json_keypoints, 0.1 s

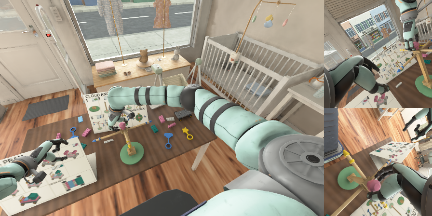R 510 -12 321, 21 -35 -91, -5 93 -37, 41, tips 12 12 105, 20 66 106, 5 66 106. L 449 220 361, 23 -37 -90, -92 21 -32, 28, tips 12 -11 105, 13 -67 105, 5 -37 62. Base. Head -25 46. Camera 67 -32 858, 63 -29 -72, -42 -91 0
{"right": {"points": [485.1, 30.3, 430.9, 511.2, -40.3, 332.6, 508.4, 16.4, 310.0], "thumb": [12.5, 12.3, 104.7], "index": [20.2, 66.0, 105.6], "middle": [5.0, 65.8, 105.7]}, "left": {"points": [421.1, 265.2, 469.3, 426.4, 225.4, 353.6, 471.0, 215.4, 369.2], "thumb": [12.4, -11.0, 104.8], "index": [12.7, -67.1, 105.1], "middle": [5.3, -36.5, 62.3]}, "base": [0.0, 0.0, 0.000], "head": [-0.431, 0.803]}

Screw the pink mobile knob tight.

{"right": {"points": [468.1, 14.0, 430.3, 522.9, -37.6, 332.0, 495.0, 11.8, 309.5], "thumb": [12.6, 12.0, 104.7], "index": [20.2, 66.2, 105.6], "middle": [4.9, 65.8, 105.7]}, "left": {"points": [421.1, 264.8, 469.3, 426.3, 225.2, 353.6, 471.1, 215.1, 369.2], "thumb": [12.5, -11.0, 104.8], "index": [12.8, -66.7, 105.1], "middle": [5.4, -36.7, 61.8]}, "base": [0.0, -0.1, 0.000]}
